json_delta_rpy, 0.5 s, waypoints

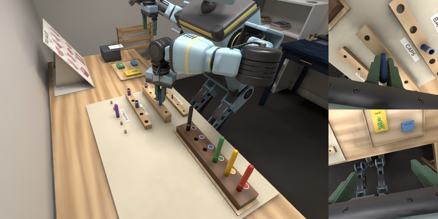R 339 -208 245, 0 0 -100, 0 -100 0, 110. L 473 187 89, 1 0 -100, 61 -79 1, 13. Base. Camera 759 741 534, -38 -68 -63, -88 47 2

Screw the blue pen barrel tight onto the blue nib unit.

{"right": {"position": {"x": 0.5, "y": 0.0, "z": -0.4}}, "left": {"position": {"x": 0.9, "y": 0.4, "z": -1.0}, "grip": 0.26}, "base": {"forward": -0.1, "left": 0.1, "turn_left": 0.0}}
